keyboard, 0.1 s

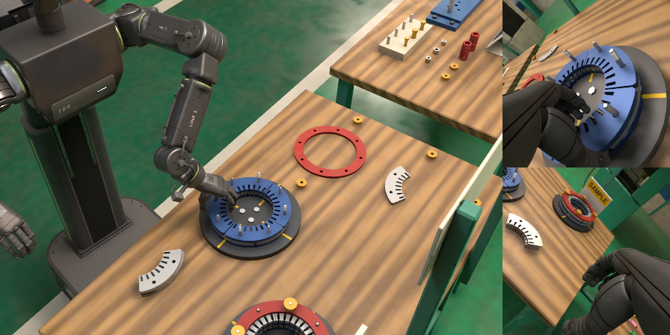R -488 936 690, 0 100 0, 87 0 -49, 54, tips 13 6 105, 17 73 105, 4 72 106, -11 72 102, -23 75 92. L -97 1118 921, 0 100 0, -100 0 -9, 54, tips 12 -6 105, 17 -73 106, 3 -73 105, -10 -73 102, -23 -74 92. Base. Camera 1172, -1 72 69, 100 1 0

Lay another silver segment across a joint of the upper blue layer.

L> a3 r16 s5 e1 x1
